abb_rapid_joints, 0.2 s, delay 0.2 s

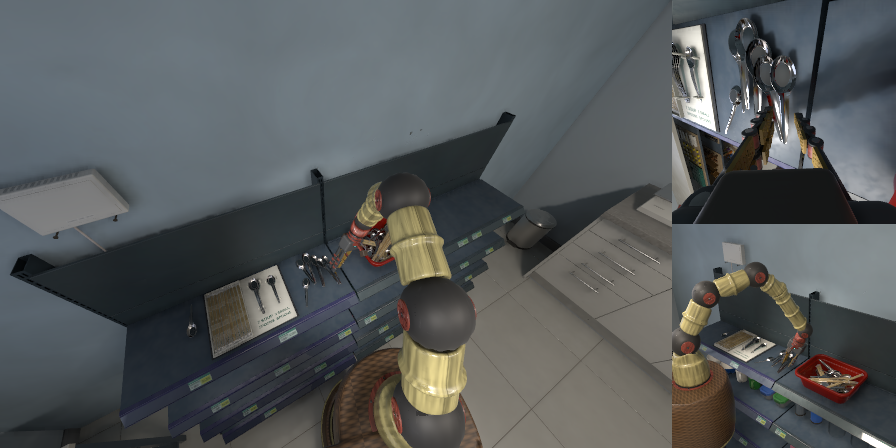R joints 6 32 35 82 35 47 -56, 588 60 52, -13 43 -89, 36 -82 -45, 34. Torso joints 447. Base. Camera 57 175 957, 65 -13 -75, -20 -98 0
MoveAbsJ [5.9,32.3,34.8,82.0,34.9,47.1,-56.4], vmax, fine, tool0;
g_MoveTo 33.9;
Set_torso [447.5];
Set_base [0.0,0.0,0.0];

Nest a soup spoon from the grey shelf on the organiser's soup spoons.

MoveAbsJ [4.7,34.1,36.0,81.2,36.7,45.0,-57.5], vmax, fine, tool0;
g_MoveTo 21.9;
Set_base [0.0,-0.1,0.0];
